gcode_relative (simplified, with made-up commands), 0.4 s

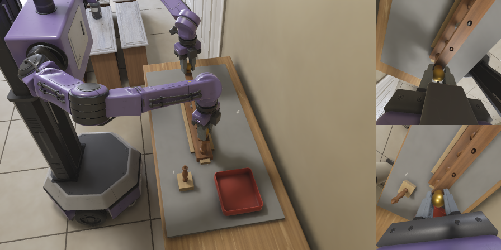R 568 -314 143, 0 1 -100, 58 81 1, 28. L 522 33 144, 0 0 -100, -89 -46 0, 28. Base. Camera 487 -1022 988, 2 66 -75, 100 -3 0

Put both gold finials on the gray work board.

T1 G91 G1 X-0.2 Y-0.1 Z6.0 A0.0 B0.0 C0.0 S0.0
T2 G91 G1 X-0.2 Y0.2 Z6.0 A0.0 B0.0 C0.0 S0.0
